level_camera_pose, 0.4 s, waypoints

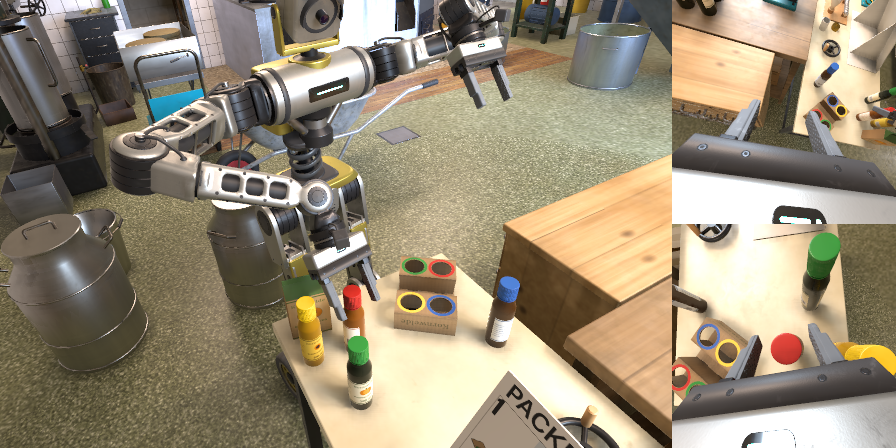R 1 563 520, 33 82 -47, -82 0 -57, 65. L 311 323 861, 31 75 -59, -88 0 -47, 64. Base. Camera 696, -4 59 81, 100 7 0
R500641380533582453418500443065 L578581465531575441412500453064 B500500500

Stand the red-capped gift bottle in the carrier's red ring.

R500641380533582453418500443025 L578581465531574440411500454064 B499500500
